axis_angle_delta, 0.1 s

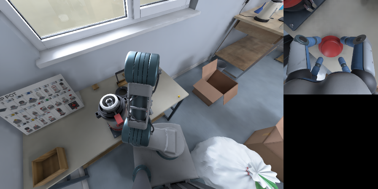R 339 85 39, 0 0 -100, 57 -82 0, 84, tips 0 -52 158, 52 0 157, 0 52 157, -52 0 157. Base. Camera 9 153 782, 53 -8 -84, -14 -99 0

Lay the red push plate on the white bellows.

position: 0.0 -0.1 -1.0; rotation: 0.02 -0.98 -0.21 0.1; gripper: 8.4; thumb: 0.0 0.0 0.0; index: 0.0 0.0 0.0; middle: 0.0 0.0 0.0; ring: 0.0 0.0 0.0
base: 0.0 0.0 0.0
